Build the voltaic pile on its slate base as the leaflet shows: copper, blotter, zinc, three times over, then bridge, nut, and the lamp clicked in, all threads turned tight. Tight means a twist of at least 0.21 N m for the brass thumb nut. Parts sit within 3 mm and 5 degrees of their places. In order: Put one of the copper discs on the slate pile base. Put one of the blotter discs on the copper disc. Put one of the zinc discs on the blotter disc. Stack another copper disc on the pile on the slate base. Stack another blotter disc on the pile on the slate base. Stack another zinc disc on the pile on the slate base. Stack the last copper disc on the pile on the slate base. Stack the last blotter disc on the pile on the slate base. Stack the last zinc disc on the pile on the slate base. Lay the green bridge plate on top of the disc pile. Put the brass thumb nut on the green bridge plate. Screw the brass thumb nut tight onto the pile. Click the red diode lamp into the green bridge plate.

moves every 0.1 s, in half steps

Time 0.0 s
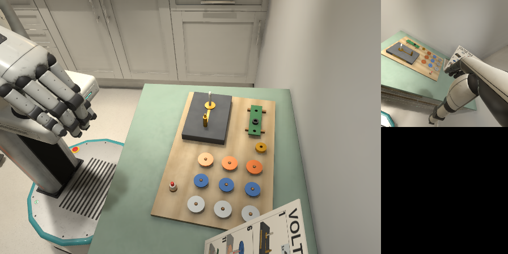C550 R428593343500600501594500467136t521485675i530648677m506649678r482650673l460647646e346529440

hold
Ri499500500m500497500
Ri497500500m500473498r500485502l500497502
Ri494500500m501438479r501441491l502469509
Ri493500499m502424446r502417458l509424494
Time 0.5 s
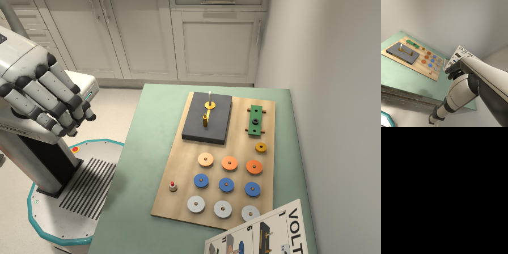C550 R428593343500600501594500467126t521485675i527648677m506615673r482624674l461637651e346529440

Rm503447440r503432425l510415454
Rm502479459r502470436l506448436
Rl501487452
R500500500m500499491r501500492l500501482
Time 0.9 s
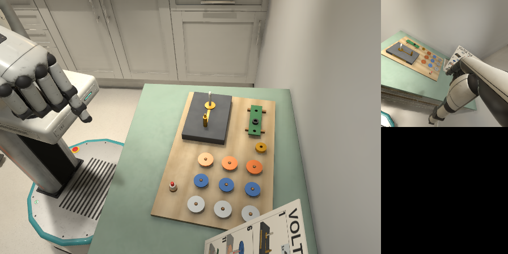C550 R428593343500600501594500467097t521484675i522643678m509562612r485557597l469554593e346529440

Ri500501500m500500493r501500497l501502492
R510500500500502500500t500506501i500496500
R527502500501508498500t500511501i500490500l501501497
R552508500503514500500t500513501i500488500
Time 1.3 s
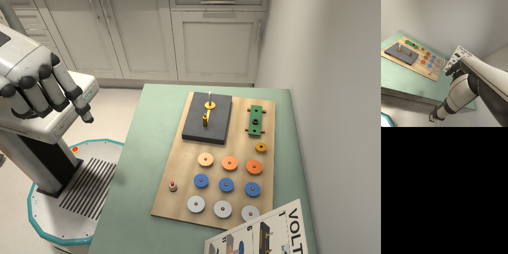C550 R431593343501600501594500465088t522491676i522637678m509562605r486557594l470556585e345529439

R575512502503518500500t500513500i500489500
R592518503502520497500t500513500i500488500
R599522503501522496500t500512500i500488500
R600526501501522496500t500513500i500489500
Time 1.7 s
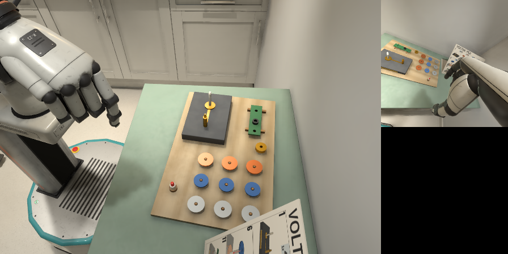C550 R449597344500600504587502451063t522507677i522621678m509562605r486557594l470556585e347527429

R599530503501522496500t500512500i500489494
R598532502500522493500t500510498i500488487
R596534503500522493500t500509493i501488480
R598536505500522493500t500509485i500496491
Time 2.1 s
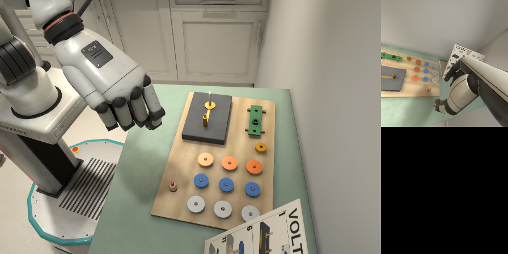C550 R470604345503600506578502437040t522522674i522604664m509562605r486557594l470556585e357526419

R596538503500522493500t501508484i501497492
R596542503502522494500t500503491
R595542502501522496500t500503495i500499500
R592544503499522494500t500505498i500497501m500500498r500501498l500500498
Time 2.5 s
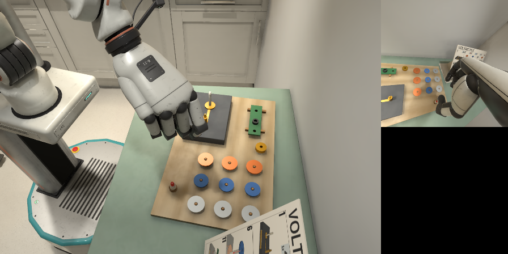C550 R491613346505600507566502425031t522530659i523601657m509562605r486557594l470556585e372528411

R592546503500522493500t501502496i500499499m500499500r500501500l500499500
R589550503500522493500t500501502i500498499l500500499
R588552502499524494500t500505500i501495497m500500497r499500497l500501497
R585556502499524494500t500500498i500501499m500501500r499500501l500500501
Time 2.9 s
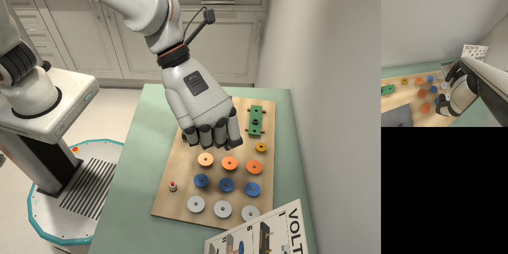C550 R511624346509599507553501415025t522534658i524598657m509561604r486557593l470556583e390534405

R585558502499522494500m500500501
R580564502499522494500r500500502l501500502
R575566502500522493500m500500501l501500500
R569574503499520494500
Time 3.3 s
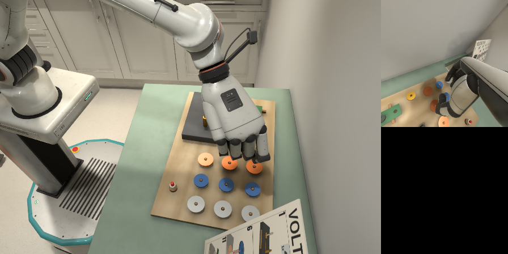C550 R529638347513599506538501407027t523533655i523600656m509562605r486557594l470556585e409545402

R558578502499516494500
R537570500
R518554499500504497500
R506532499
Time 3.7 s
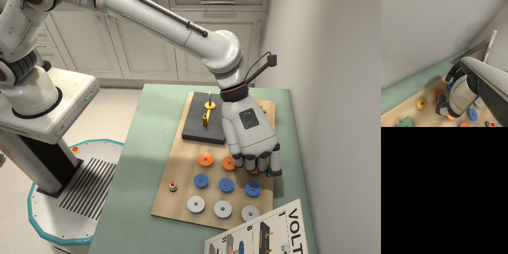C550 R539653348514599505530500405027t523532655i523600656m509562605r486557594l470555585e420555401

hold
R498498499
R498498499
hold
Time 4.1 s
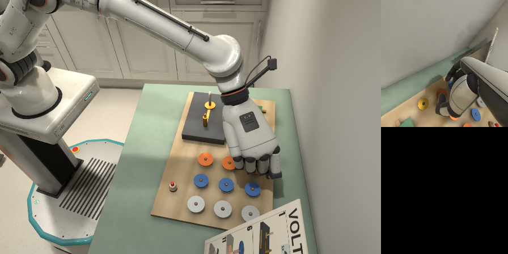C550 R539654348515599505530500405027t523532655i523600656m509562605r486557594l470555585e420556401

hold
hold
R496496499
hold
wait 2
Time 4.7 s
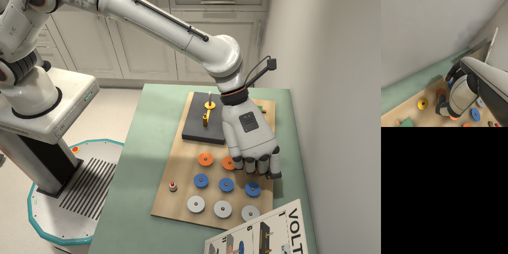C550 R539654348515599505530500405027t523532655i523600656m509562605r486557594l470555585e420555401

R489516505500498500500
R483532507
R488534506
R496526502
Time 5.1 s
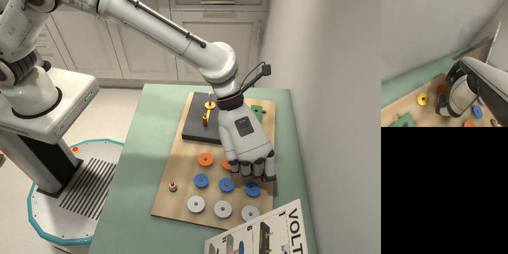C550 R537660349515599505531500405027t523532655i523600656m509562605r486557594l470555585e420555401

R497522500
R497518500t501505500i500498500
R498512499t501507500i500495501
R498506499
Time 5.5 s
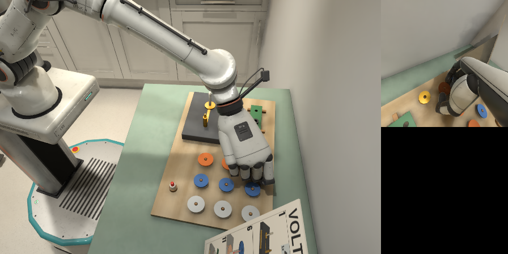C550 R537664349515599505531500405022t524536655i524598656m509562605r486557594l470555585e421557401

Rt500501500i500495500
Rt500500499i500499498m500500499r500500499l500500499
R497500500t500502499i500498498m500499495r500500496l500500496
Rr500500496l501501496
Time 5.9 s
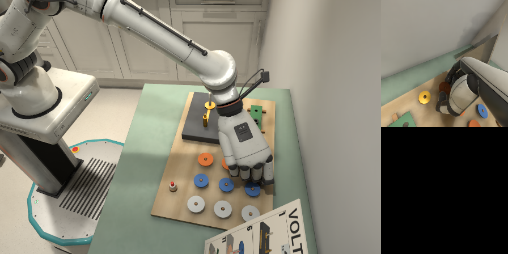C550 R537664348515599505531500405020t524538654i524596656m509561602r486557591l470555582e421557400

Rt500503499i500497499m500500495r500500496l501501496
Ri500497500m500500495r500500496l501501496
Rr500501496
Rm500500496r500501496l500501497
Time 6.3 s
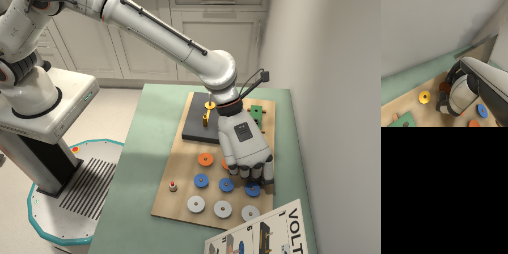C550 R537664349515599505531500405019t524538654i524596656m509561597r486557586l470557577e421557400

Rm500500496r500501496l500501497
R497498500m500501497
R497492500m500501497r499502498l500501498
R498486499
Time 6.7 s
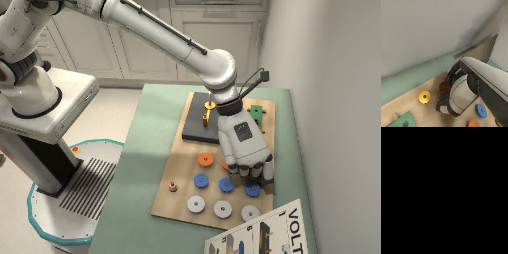C550 R537664349515599505531500405020t524538654i524596657m509562592r486559582l469558574e421557401

R498480499t500502500m500501500
R498468503i500498499m500500502r500500501l501499502
R493450510m500500503r500500502
R484432525m500500503r500500502l501499503
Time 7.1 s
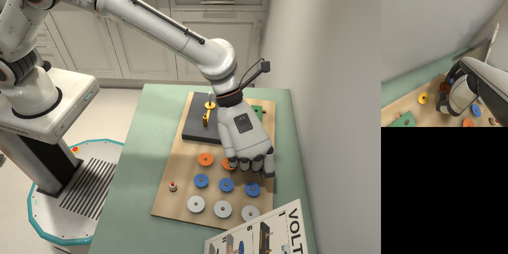C550 R536655350515599505531500405020t524538654i524596656m509562594r486559584l470558576e419554402

R474426550r500500502
R463432572
R455446589
R452464594
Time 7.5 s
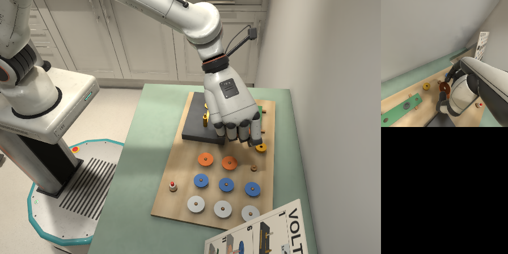C550 R528643366516599504531499405020t524538654i524596656m509563596r486559586l470557577e409544409

R451476598t501503499i501497499r500500499
R449484597m500500499r500500498l500500499
R447490600t501504499i501496499m500500498r500501497l500501498
R448496598t500504499m500500497l500501498
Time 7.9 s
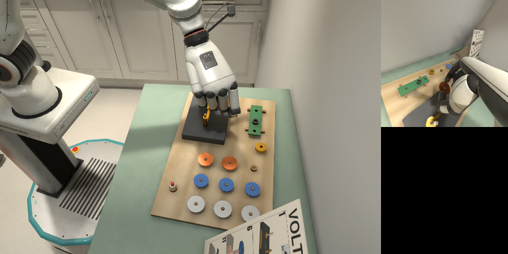C550 R517639387516599504531499405019t524538654i524596657m509563594r486560583l469558576e398536417

R451502598r500501498l501501498
R456506587m500500498
R466506564
R477504538
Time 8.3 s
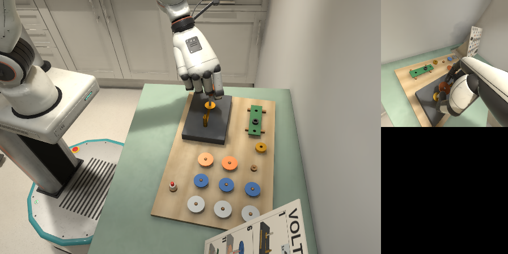C550 R509640404515599504531499405019t524538654i524596657m509563592r486560582l470559574e391533422

hold
hold
Rt500502500i500497499m500500501
Ri500498499m500500502r500499501l500499502
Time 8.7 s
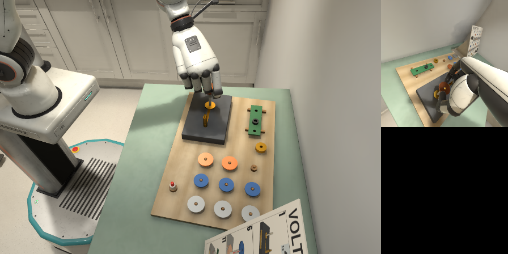C550 R508641404515599504531500405019t524538655i524595657m509563592r486560582l470559574e391533422

Rm500500503r500499502
Rt500502499m500500503r500499502l501499502
Rr500500502
hold
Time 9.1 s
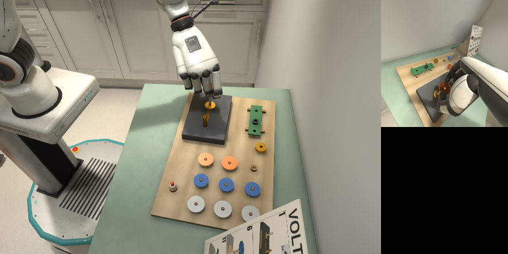C550 R508641404515599504531500405020t524538655i524596657m509563595r486559585l470557577e391533422

hold
R498504499494500508500
R498512499488500516500
R500516500491500513500
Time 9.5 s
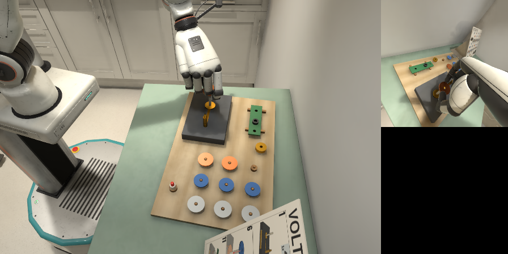C550 R508643404507600499531497405020t524538655i524596657m509563596r486559585l470557577e394535423

R498514499
R497512498
R497514498
R496526499501500496500
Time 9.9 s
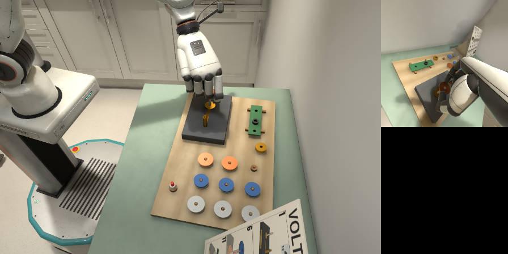C550 R508646404507600499531497405020t524538655i524596657m509563596r486559585l470557577e397536424

R496538499502498494500
R498544499502498494500
R498544499502500494500m500500501l500500501
R497532500t500501500i500499500l500500501
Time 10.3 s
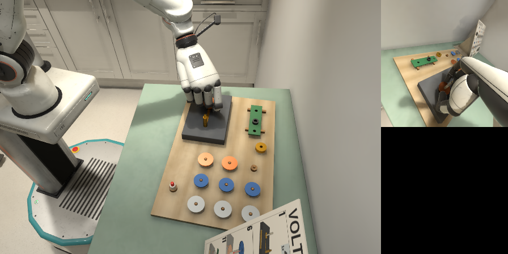C550 R508656404511599500532497405019t524538655i524596657m509563596r486559585l470557577e399537424

R496518499t500499500i500501500m500500499l500500499
R497506498t500498500i500502500m500500499l500500499
Rt500497500i500503500
Rt500497500i500503500
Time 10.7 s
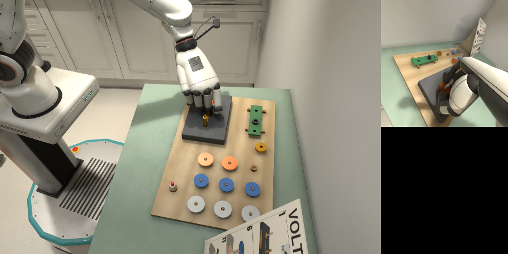C550 R508658404511599500532496405023t524536655i524598657m509563595r486559585l469557577e400538424

Rt499496500i499504500m500500501r500500501l501500501
R498498499i499502500m500499505r500500503l500500502
Rm500499507
Rm500500507r500500503l500499502
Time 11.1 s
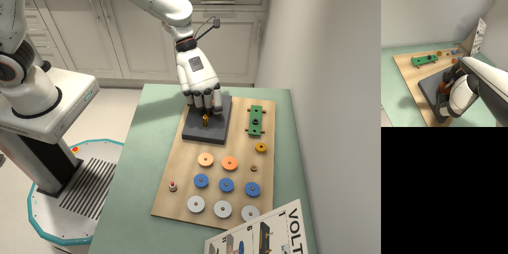C550 R508658404511599500532497405027t523533655i523601657m509562601r486559588l469557579e400538424

R497492500m500500505r499500503l500500502
R497486500l500500502
R498476499r500500503l500500502
R495466496t500502500i500498500m500500501r500498503l501499504
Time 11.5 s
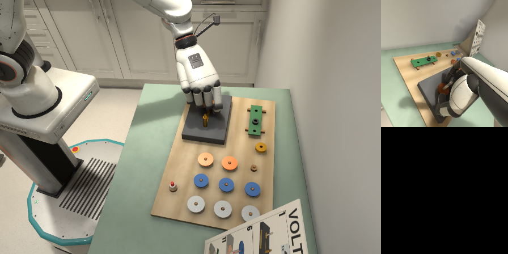C550 R508655404511599500532496405027t523533655i523601657m509562605r486559592l469557582e399537424

R487452488t500504500i500499500m500500499l501499503
R474442474t500501500m500500501l501499502
R463444446i500499500
R459454421503500500500m500500501
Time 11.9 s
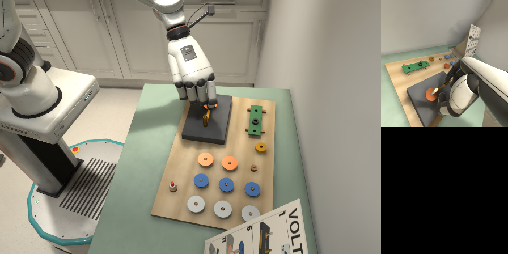C550 R503644396511599500532497405025t523534655i523599657m509562606r486557594l470555584e390533421

R472468398
R492482393501502498500
R513492393501502498500
R528498397
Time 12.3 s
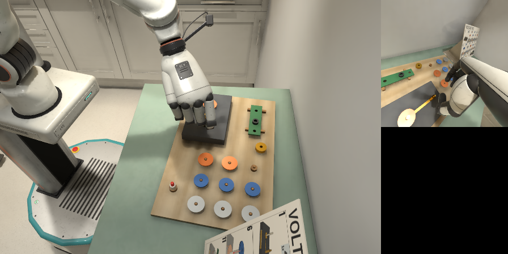C550 R503640373512599503531499405025t523534655i523599657m509562606r486557594l470555584e387531415

R540504398500500497500
R546510403
R553514407500502497500
R560518410500502497500
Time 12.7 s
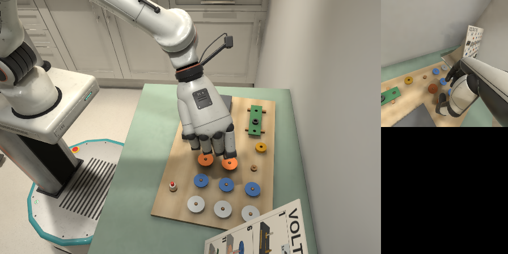C550 R514643352513599505531500405025t523534655i523599657m509562606r486557594l470555584e398537407

R563524417
R566530419498500496500
R565540428499500494500
R559550439
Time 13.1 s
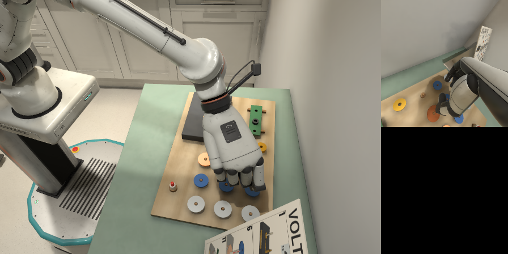C550 R529651336513599506531501405025t523534655i523599657m509562606r486557594l470555584e412549398

R538552461
R521544481
R508522496
hold
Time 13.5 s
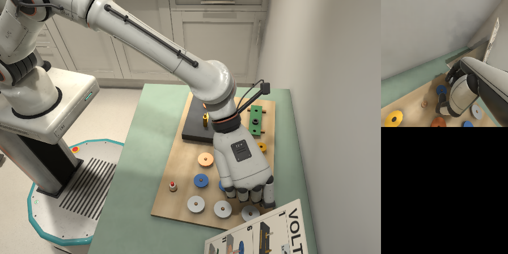C550 R533658332514599505531500405025t523534655i523599657m509562606r486557594l470555584e419556394

hold
hold
R500500500
hold
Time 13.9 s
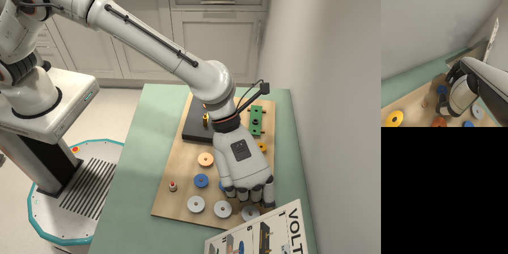C550 R533659332515599505531500405025t523534655i523599657m509562606r486557594l470555584e419556394

R499506502
R500516503
R503524502
R502522501
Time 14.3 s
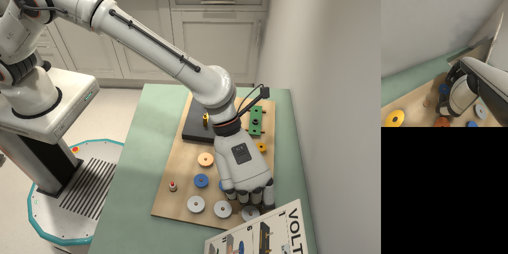C550 R534663332515599504531500405025t523534655i523599657m509562606r486557594l470555584e420558394

R499514502t501506500i501495500
R497508500
Ri501494500
hold
Rt500498500i500498499m500500499
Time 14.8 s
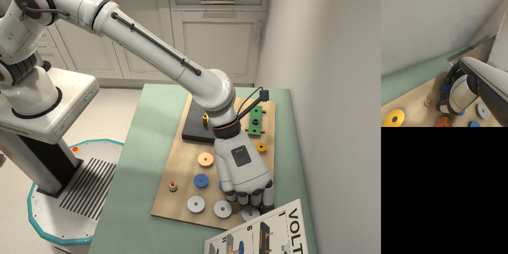C550 R534664332515599504531500405017t524539655i524593657m509562606r486557594l470555584e421559393

Rt500500499i500497498m500500496r500501496l501501497
Rt500501499m500499495r500500496l501501496
Rt500504499i500497499m500500495r500500496
Rm500500495r500500496l500501497
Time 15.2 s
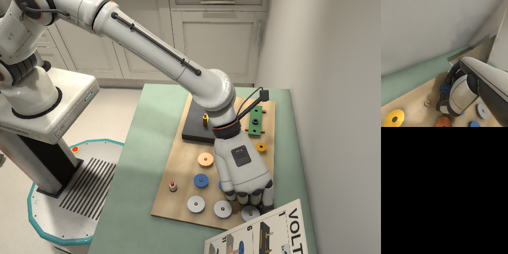C550 R534664332515599504531500405017t524538654i524592656m509561601r486557590l470556581e421559393

Ri500497500m500500496r500501496l500501497
Rt500504499m500500496r500501496l500501497
Rm500500496r500501496l500501497
R497494500i501496499m500501496r500501496l500501497
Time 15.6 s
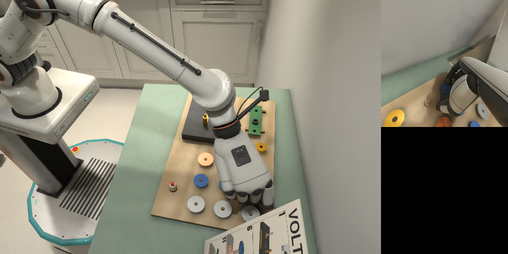C550 R534664332515599504531500405016t524539654i524592657m509561595r486558585l469558577e421559393

R497490500r500501497
R497484500t501504499m500502498r500502498
R499478502t500503499i500497499m500501500r500501500l501500500
R497458508t500502499i500498499m500500502r500500501l501499501
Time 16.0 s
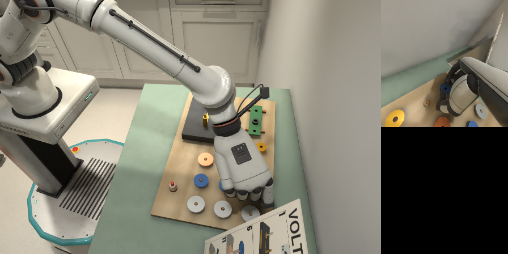C550 R534662332515599504531500405016t524539654i525591657m509563592r486560582l469558575e420558394

R491440519m500499503r500499502l501499502
R483428544m500499503r500499502l501499502
R473432572r500500502
R468444588
